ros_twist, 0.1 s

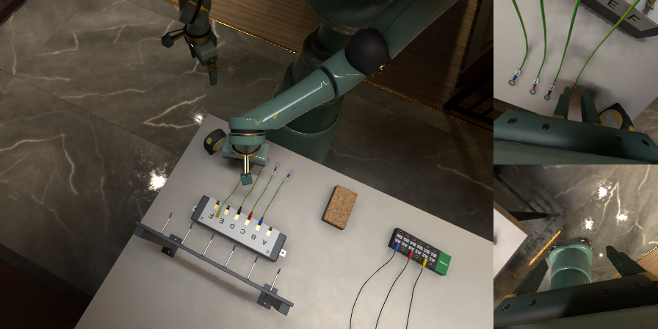R 390 -131 74, 0 0 -100, 0 -100 0, 110. L 444 197 47, -1 -1 -100, 72 -70 0, 20. Base. Camera 610 431 802, -21 -29 -93, -85 53 3

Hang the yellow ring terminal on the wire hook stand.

right_twist: {linear: {x: 0.000, y: 0.000, z: 0.000}, angular: {x: 0.00, y: 0.00, z: 0.00}}
right_gripper: {position: 0.110}
left_twist: {linear: {x: 0.003, y: -0.001, z: -0.013}, angular: {x: 0.00, y: 0.00, z: 0.00}}
left_gripper: {position: 0.020}
cmd_vel: {linear: {x: 0.000, y: 0.000}, angular: {z: 0.00}}
